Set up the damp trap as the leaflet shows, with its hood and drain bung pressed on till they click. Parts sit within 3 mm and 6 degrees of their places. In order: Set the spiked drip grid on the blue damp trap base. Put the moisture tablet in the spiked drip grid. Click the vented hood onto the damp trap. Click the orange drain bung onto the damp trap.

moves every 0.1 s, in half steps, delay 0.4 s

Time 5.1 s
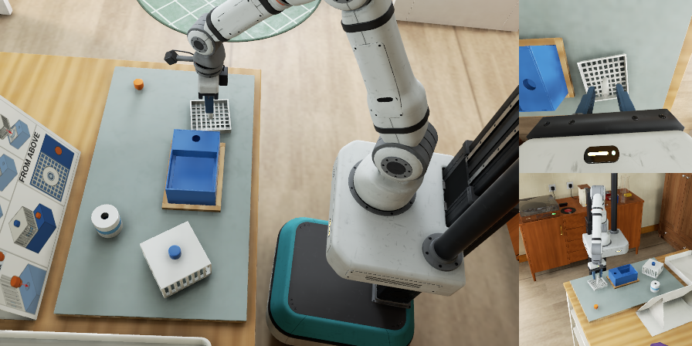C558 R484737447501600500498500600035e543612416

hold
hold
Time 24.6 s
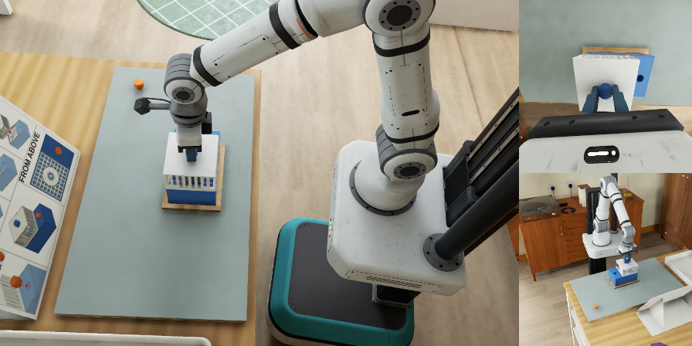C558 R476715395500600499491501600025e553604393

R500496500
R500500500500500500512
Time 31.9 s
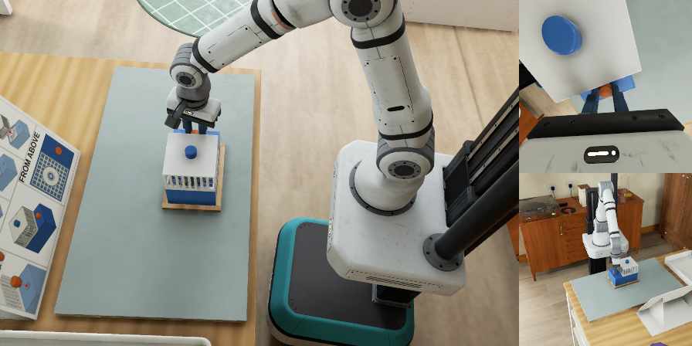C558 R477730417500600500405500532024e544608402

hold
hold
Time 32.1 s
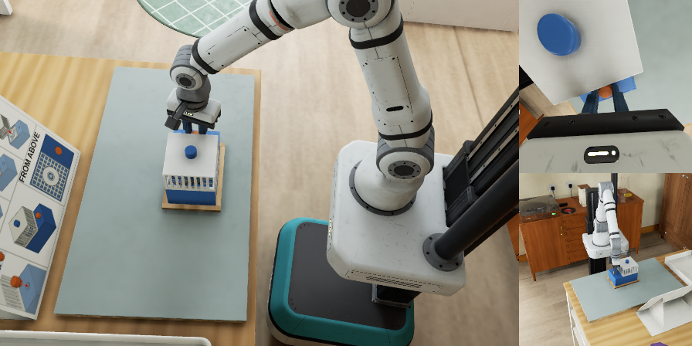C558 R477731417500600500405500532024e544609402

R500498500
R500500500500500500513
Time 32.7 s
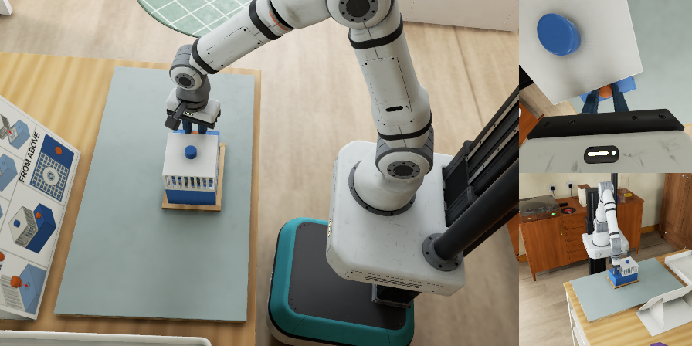C558 R477730417501600500405501532024e544609402

R502482501
R502462501500500500514
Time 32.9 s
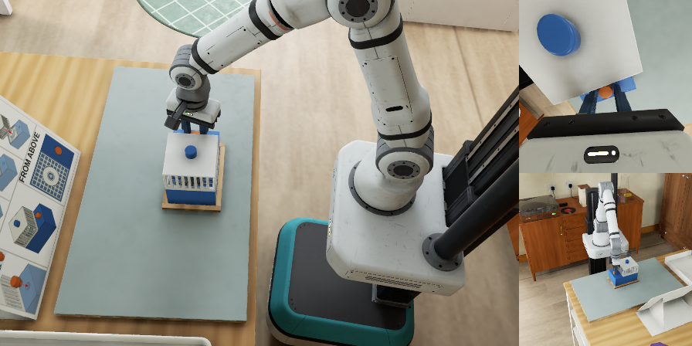C558 R477730417501600500405501532030e544609402

R503438504
R500420509
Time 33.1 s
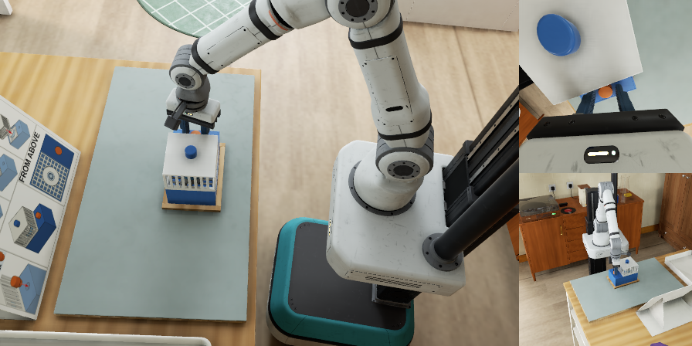C558 R477731417501600500405501532037e544609402

R499412520
R502414528
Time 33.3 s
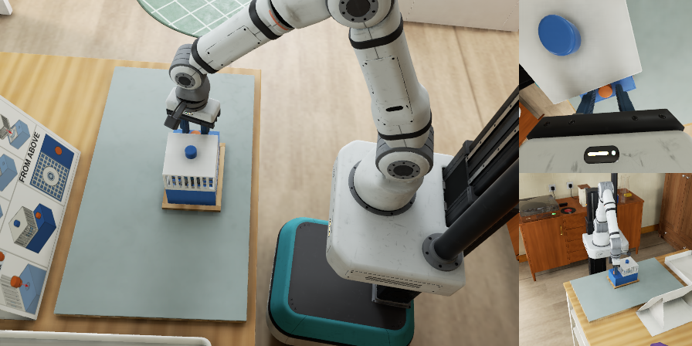C558 R477729417501600500405501532037e545608402

R503428535
R503444535
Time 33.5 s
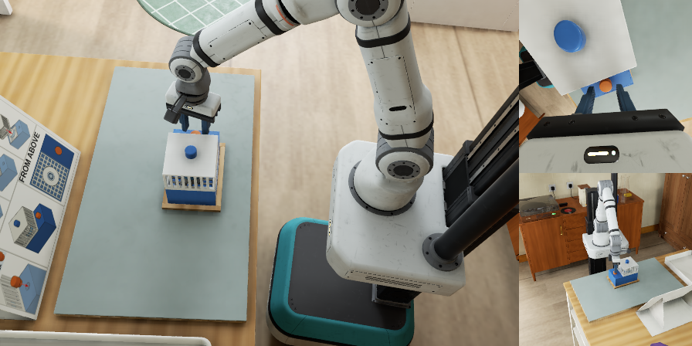C558 R477723417501600500405501532044e548606401

R500464527
R499478520
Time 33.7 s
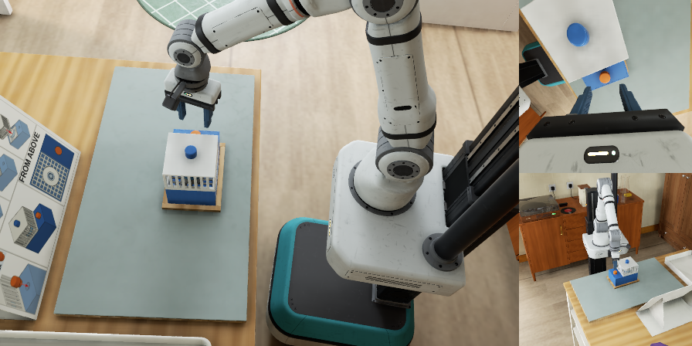C558 R477714419500600500405500532051e553604401

hold
R501498503
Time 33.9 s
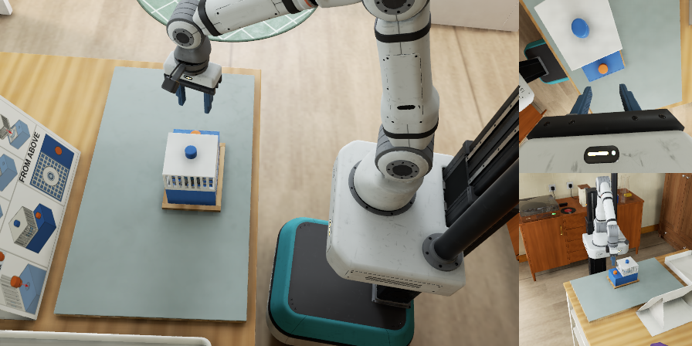C558 R477706422500600500405501532051e557603401

hold
hold
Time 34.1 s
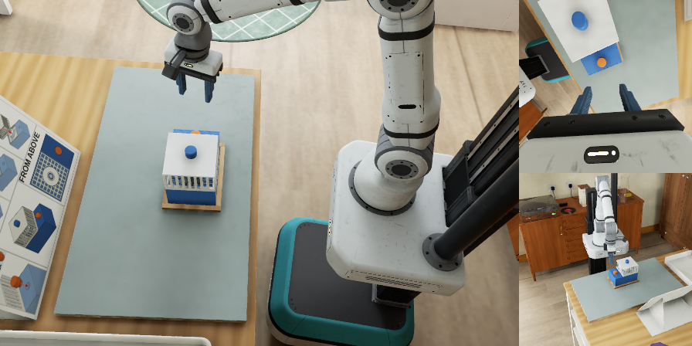C558 R477702425501600500405501532051e558603402

hold
hold
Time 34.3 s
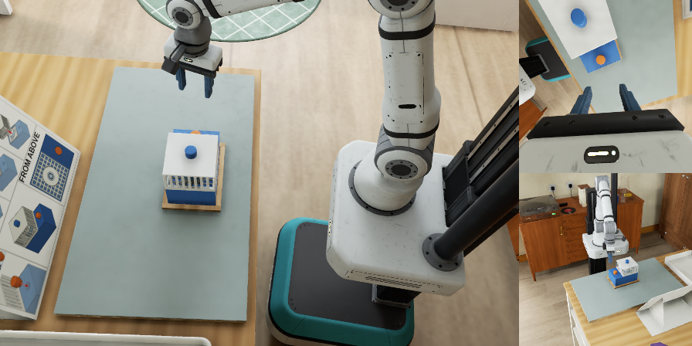C558 R477701427501600500405501532051e558603402

hold
hold
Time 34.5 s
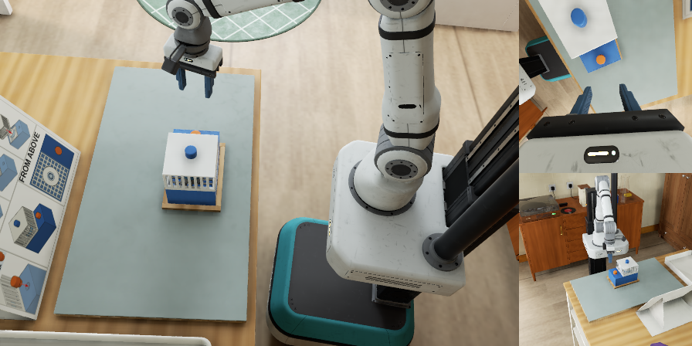C558 R477701427501600500405501532051e558603402

hold
hold
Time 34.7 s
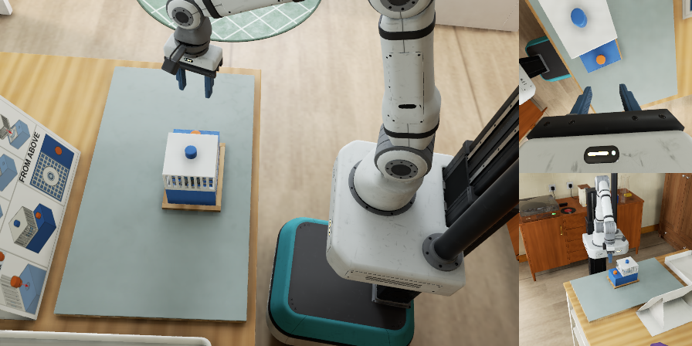C558 R477701427501600500405501532051e558603402

hold
hold
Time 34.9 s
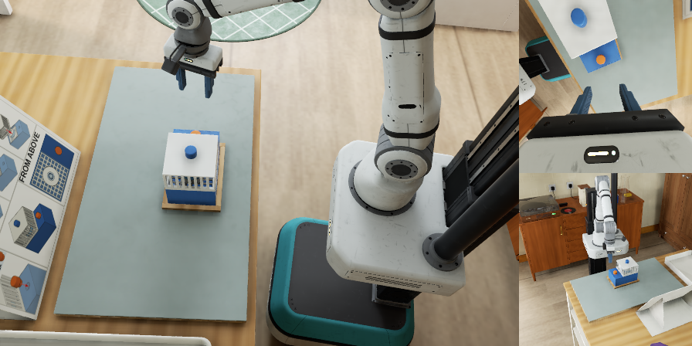C558 R477701427501600500405501532051e558603402

hold
hold
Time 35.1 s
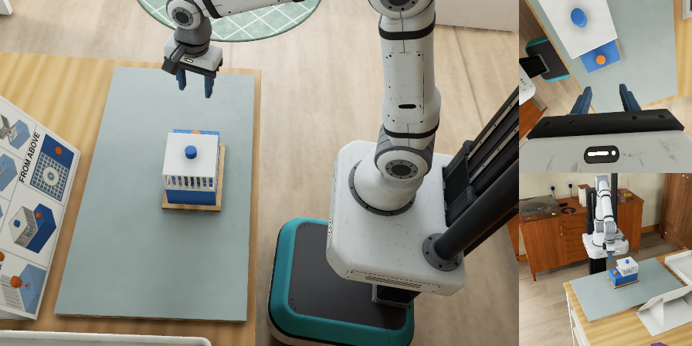C558 R477701427501600500405501532051e558603402

done
